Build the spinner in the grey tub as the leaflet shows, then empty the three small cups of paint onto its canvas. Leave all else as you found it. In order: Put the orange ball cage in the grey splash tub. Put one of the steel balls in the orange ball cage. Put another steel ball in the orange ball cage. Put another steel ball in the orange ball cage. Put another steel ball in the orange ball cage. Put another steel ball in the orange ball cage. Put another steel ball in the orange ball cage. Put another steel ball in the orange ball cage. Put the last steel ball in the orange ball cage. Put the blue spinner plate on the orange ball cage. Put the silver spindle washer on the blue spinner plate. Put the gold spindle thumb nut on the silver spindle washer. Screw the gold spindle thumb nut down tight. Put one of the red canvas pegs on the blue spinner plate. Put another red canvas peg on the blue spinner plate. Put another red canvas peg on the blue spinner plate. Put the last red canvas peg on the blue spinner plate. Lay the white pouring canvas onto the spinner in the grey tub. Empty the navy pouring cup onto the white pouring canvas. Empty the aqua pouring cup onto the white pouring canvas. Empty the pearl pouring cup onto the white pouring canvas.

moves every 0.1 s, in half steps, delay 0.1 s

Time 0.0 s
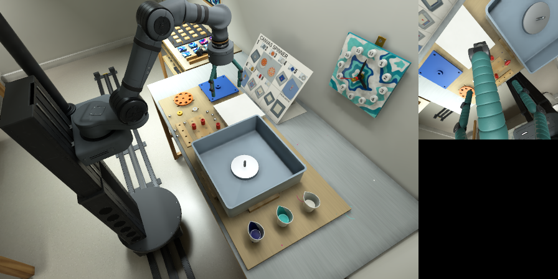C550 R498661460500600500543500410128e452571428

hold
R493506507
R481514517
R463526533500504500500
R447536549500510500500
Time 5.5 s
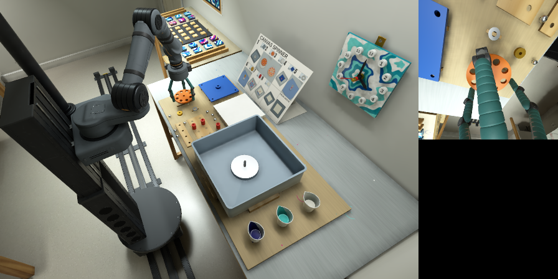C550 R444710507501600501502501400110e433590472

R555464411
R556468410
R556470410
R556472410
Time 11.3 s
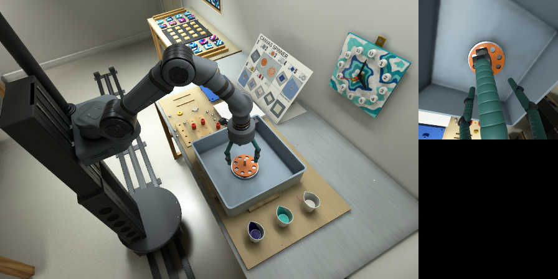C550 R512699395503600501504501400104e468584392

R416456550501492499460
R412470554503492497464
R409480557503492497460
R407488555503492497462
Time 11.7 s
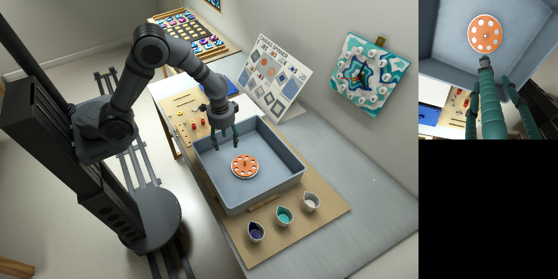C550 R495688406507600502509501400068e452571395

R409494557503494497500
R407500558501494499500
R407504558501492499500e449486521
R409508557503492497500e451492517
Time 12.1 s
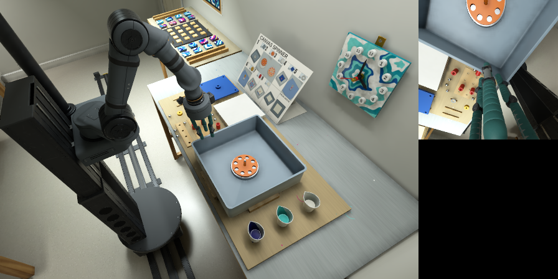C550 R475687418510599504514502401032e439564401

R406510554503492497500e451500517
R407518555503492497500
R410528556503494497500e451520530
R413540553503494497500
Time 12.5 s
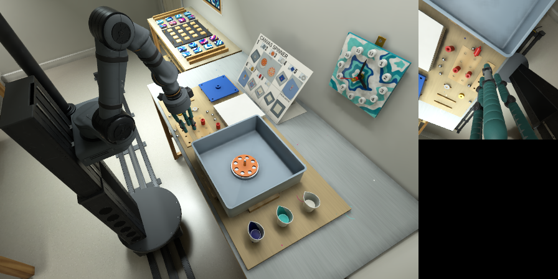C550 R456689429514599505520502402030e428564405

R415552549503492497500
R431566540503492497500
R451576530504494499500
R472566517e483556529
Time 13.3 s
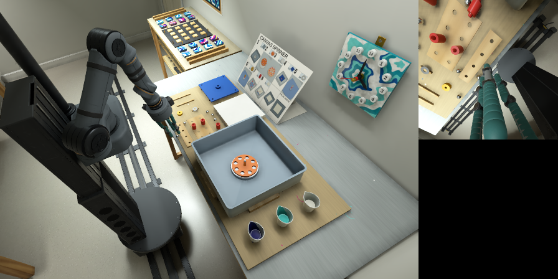C550 R436710442517598508528503404030e414582418

hold
hold
hold
hold
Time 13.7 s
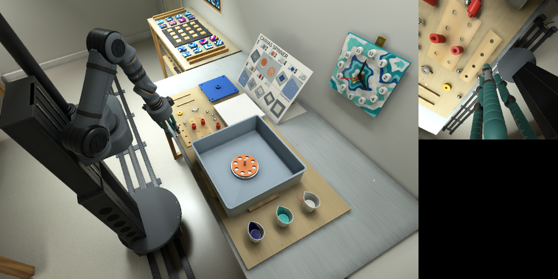C550 R436709442517598508527503404030e414582417

hold
R501512501
R505524503
R505530503e513522518
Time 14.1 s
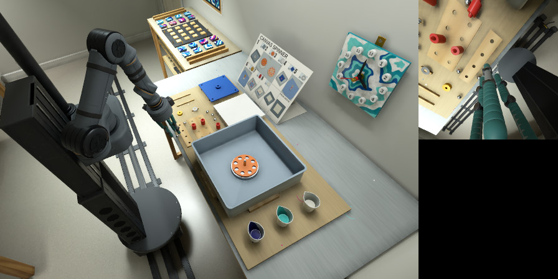C550 R436710442517598508527503404030e414583418

R505530503
R505528503
R504522502
R500512500500498500500
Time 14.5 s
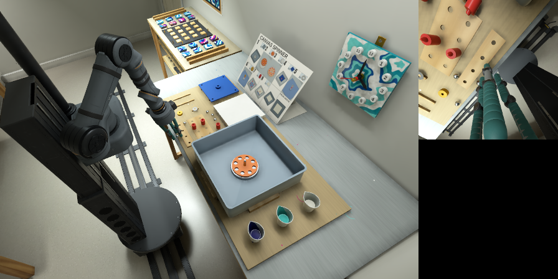C550 R437717443517598508527503404030e416588421

hold
R501504501501500501500
hold
hold
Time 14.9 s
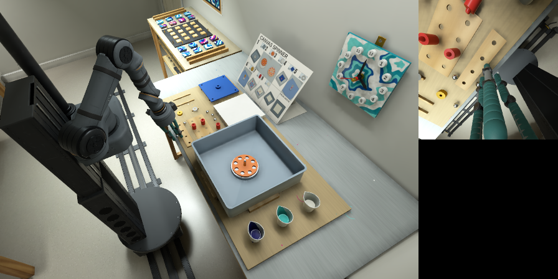C550 R437718443517598508528503404030e416589421

R501504501499500501479
hold
hold
hold
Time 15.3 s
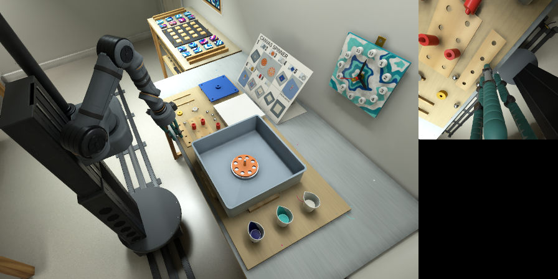C550 R438718442518598508527503404026e417589422

hold
hold
hold
hold
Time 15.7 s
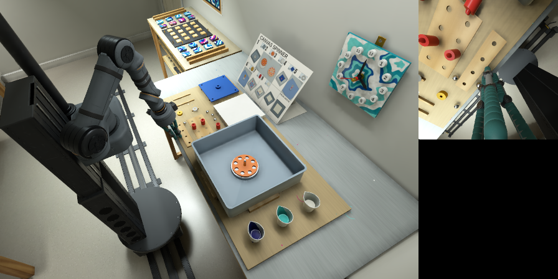C550 R438718443517598508527503404015e417589422

R497502500501496501500
R497500500500492500500
R499486501
R501466501
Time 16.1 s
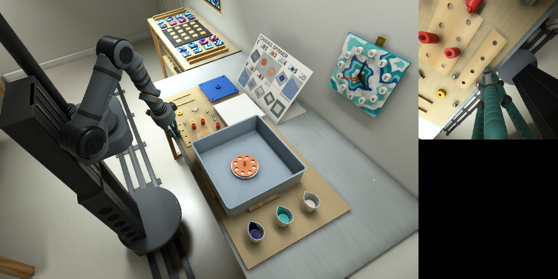C550 R437718442517598508531503405015e416589421

R501442499499498501500
R500426500497496500500
R500430500499496499500e514428504
R500442500e512440505
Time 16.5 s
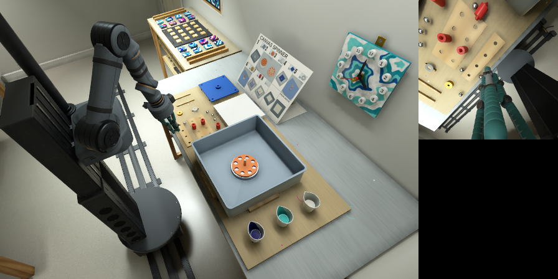C550 R437704443517598509533503405015e418578420

R501448501497498500500e507452496
R501450501497498500500e500458482
R500452500e492466464
R499452499499498499500e488470460
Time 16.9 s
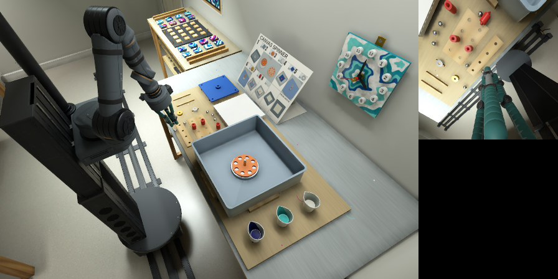C550 R438693443517598509534502406015e419566417

R499454499e488476460
R499460501499498501500e491480463
R499466501499498501500e492486467
R500476500500498500500
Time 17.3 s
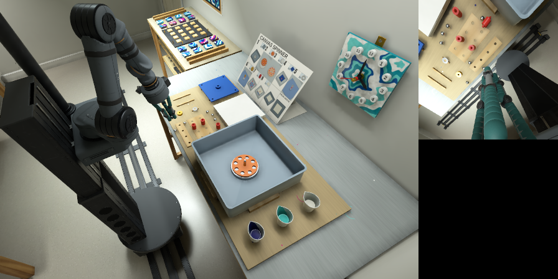C550 R437684443517598508535502406015e417561408

hold
hold
hold
hold
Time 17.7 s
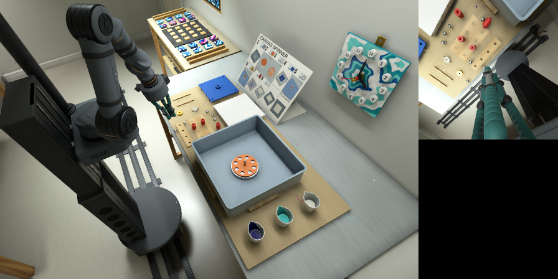C550 R437682443517598508536502407015e416560405

hold
R505500503
R514498509499500501500
R526498517498502504500
R543500524497502505500
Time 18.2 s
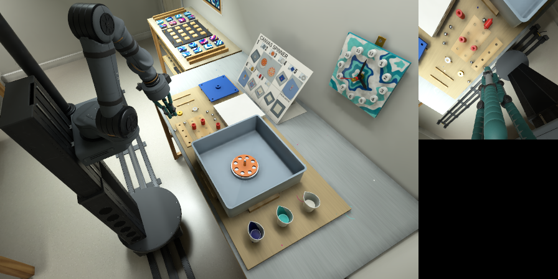C550 R439681444516598508536502407015e417560406

R556500530495502507500
R569498538495502507500e545520535
R577498544495502510500e551526540
R577500541495500510500
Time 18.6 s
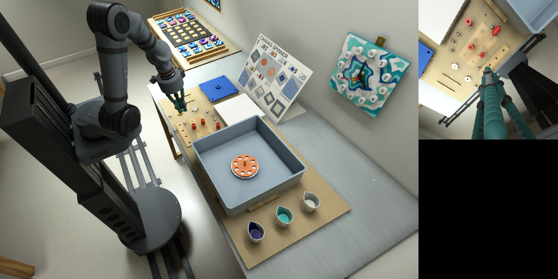C550 R452681451509599504534501406015e425562413

R573502540495498510500
R563502535495498507500
R549502528497498505500
R532500517
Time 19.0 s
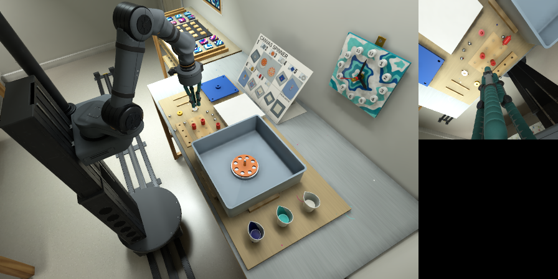C550 R466681460501600500534500406015e437568423

R515500508500498500500
hold
R499498501500500500500
hold
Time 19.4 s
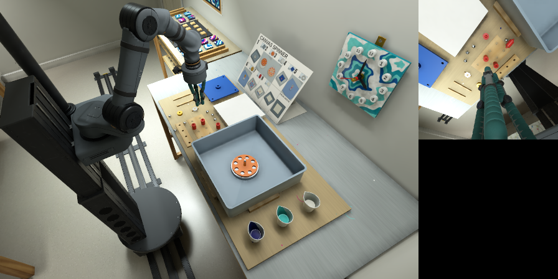C550 R469682461500600500535500406015e441570426

R500500500
R506502495
R515502481
R528504462
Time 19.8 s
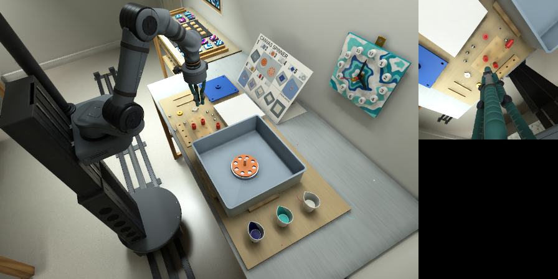C550 R470682461500600500535500406015e441570426

R542508442500502500500
R553508427
R559508418500504500500
R560510417
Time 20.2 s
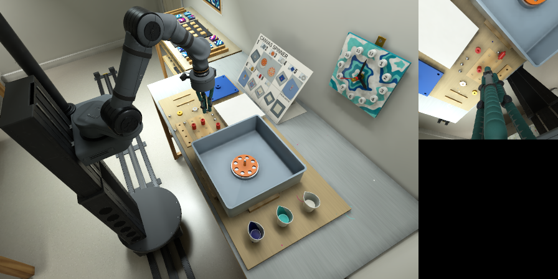C550 R480683448500600500534500406015e445571420

R560510417
R560510417499504499500
R560512417
R560516417499504499500
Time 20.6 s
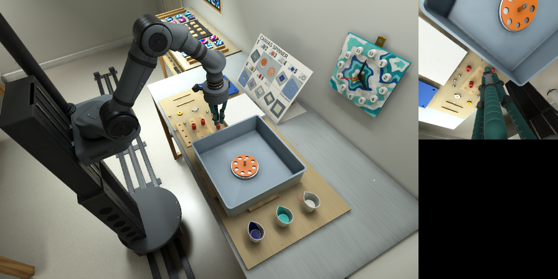C550 R493685430500600500531500405015e452573410

R560520417
R559528421499504499500
R556538424
R549550432
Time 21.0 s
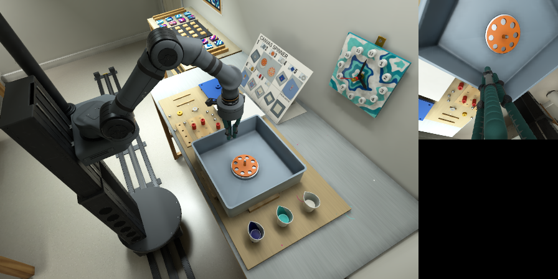C550 R505691412499600500529500404015e461579401

R540562446500502497500
R528562465500504497500
R512550484e519540488
R504532496
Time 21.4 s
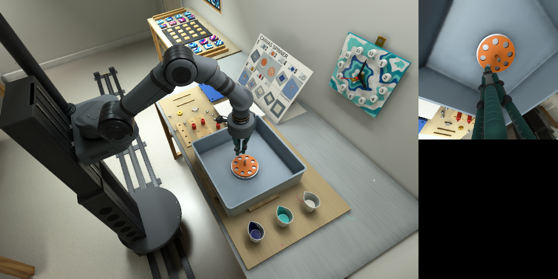C550 R513703402500600500527500404015e470589395

R500514500
R500502500500500500500
hold
hold
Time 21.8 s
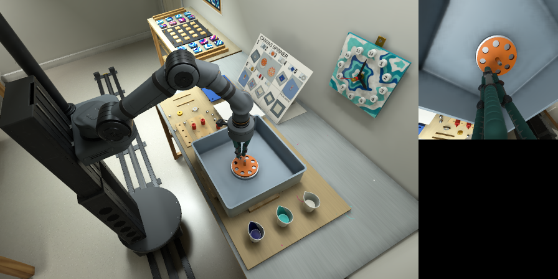C550 R513706402500600500527500404015e471592394

hold
R499512501
R499524501
R500528500
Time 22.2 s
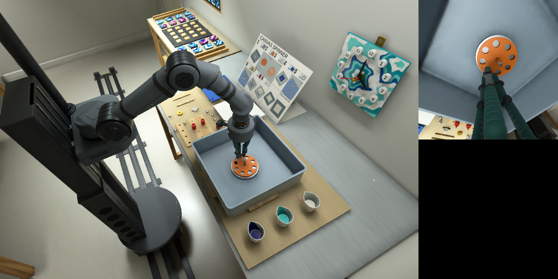C550 R513708402500600500527500404015e471593394

R500524500
R497514500
hold
hold
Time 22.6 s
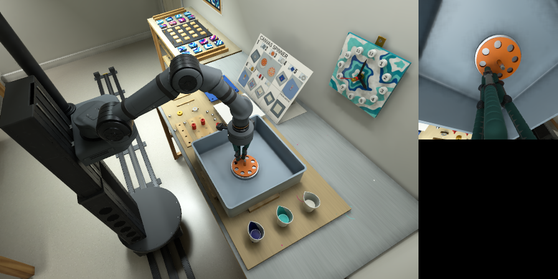C550 R513712402500600500527500404015e473596395

R500500500
R500500500500500500510
R500500500500500500508
hold
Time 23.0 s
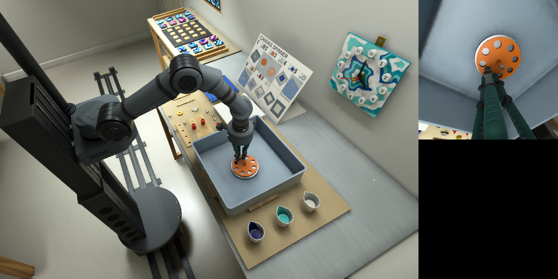C550 R513712402500600500527500404019e473596395

hold
hold
hold
R500482500
R500460503
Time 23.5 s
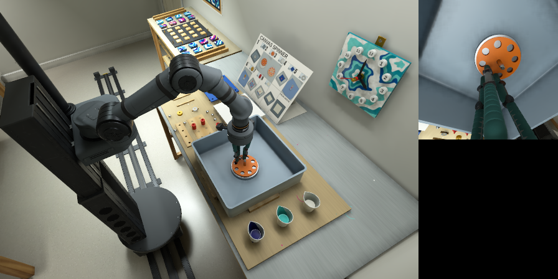C550 R513712402500600500527500404023e473596395

R495436512501504499500
R487422528501508499500
R479424551501510499500
R470436572503510497500
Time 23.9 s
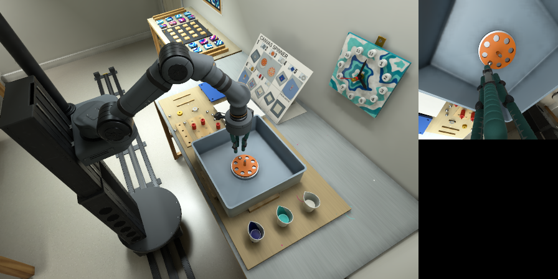C550 R511697406502600501523501403023e467587395

R464454586503512497500
R461470591501512499503
R457482597501512499500
R459490598503512497500
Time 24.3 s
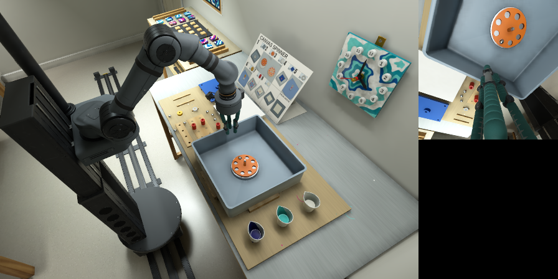C550 R503688424504600502515502401025e459578404

R459498598503512497500
R457504597503512497500
R457514597503512497500e480510553
R459522595503510497500e485514559
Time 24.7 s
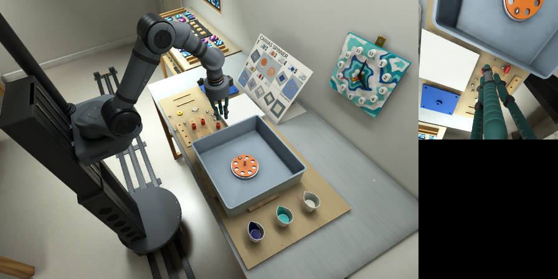C550 R494688445507600503506503400026e453575416

R462536587503512497500e491518562
R465552582504512496500
R474568564504510496500
R481574541504510499500
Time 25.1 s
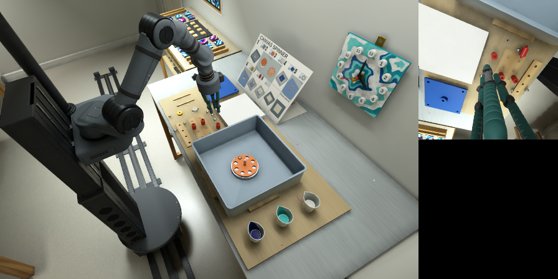C550 R486697464510599504497505400026e451580430

R492564521
R498544507501502499500
R501522501
hold
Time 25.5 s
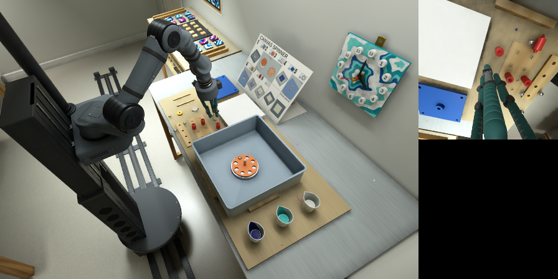C550 R484709468511599505494505400026e453588438

hold
hold
hold
R500512500
R501522501500500500497
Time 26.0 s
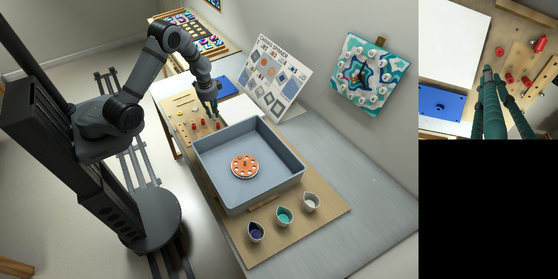C550 R484710468511599505494506400026e454589438

R504530502
R504530502
R503528500
R504522502
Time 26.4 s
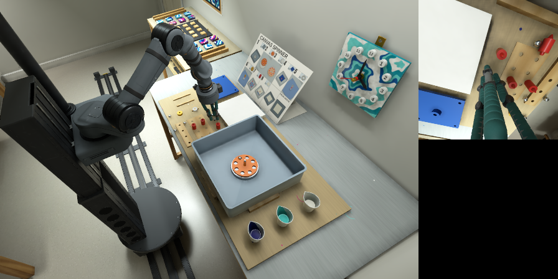C550 R485715468511599505494506400023e456593440

R503512500
R500504500
hold
hold
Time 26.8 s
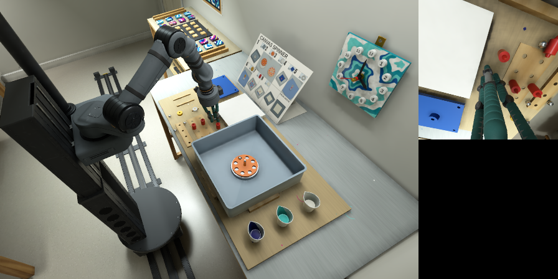C550 R485718468511599505494506400023e457595441

R500500500500500500487
hold
hold
hold
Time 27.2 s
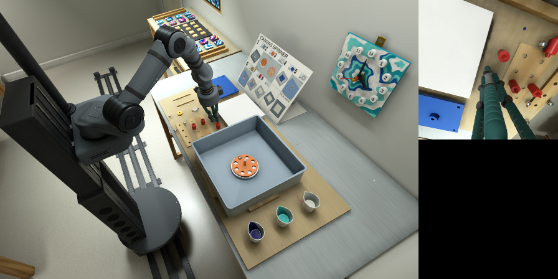C550 R485718468511599505494506400016e457595441

hold
hold
R500500500500500500494
R500500500500500500504
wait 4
R500482500
R500460497
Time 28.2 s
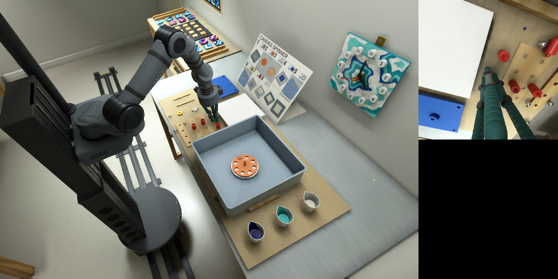C550 R485718468511599505494506400015e457595441

R502434487
R507416475500502503500
R513412454498500504500
R518420436497500505500
